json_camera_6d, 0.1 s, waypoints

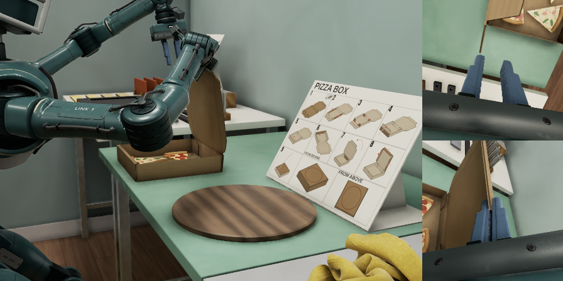R -23 -207 1336, 5 6 100, 53 -85 3, 2. L -121 -259 1565, 18 98 11, -92 20 -34, 24. Base. Camera 1198, 0 -98 -22
{"right": {"position": [-0.023, -0.207, 1.336], "rotation": [-0.846, -0.527, 0.079, 0.530, -0.848, 0.026], "gripper": 0.002}, "left": {"position": [-0.121, -0.259, 1.565], "rotation": [0.359, 0.044, -0.932, -0.917, 0.204, -0.344], "gripper": 0.024}, "base": [0.000, 0.000, 0.000]}

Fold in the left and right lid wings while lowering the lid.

{"right": {"position": [-0.022, -0.207, 1.336], "rotation": [-0.850, -0.520, 0.080, 0.523, -0.852, 0.025], "gripper": 0.000}, "left": {"position": [-0.103, -0.267, 1.569], "rotation": [0.358, 0.024, -0.933, -0.916, 0.206, -0.346], "gripper": 0.024}, "base": [0.000, 0.000, 0.000]}
